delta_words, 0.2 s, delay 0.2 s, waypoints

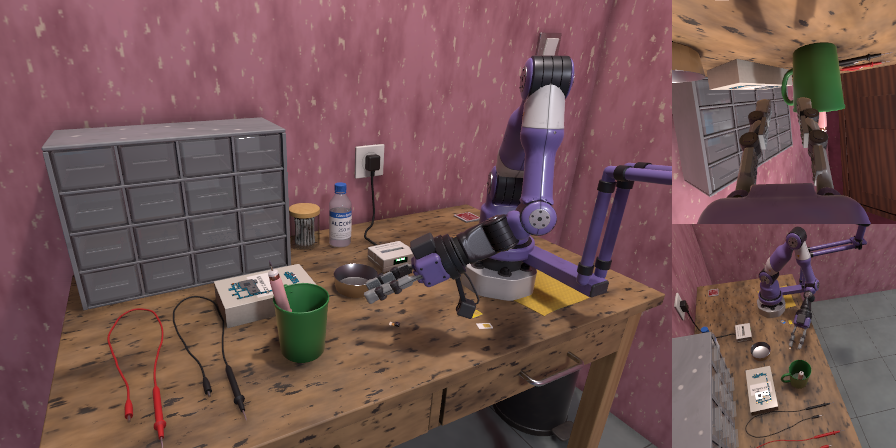R 64 358 594, -85 52 9, -14 -5 -99, 25. Camera 445, 0 38 92, 100 0 0

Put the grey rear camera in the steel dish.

R right 61 down 37 away 20 cw 9 tipright 13
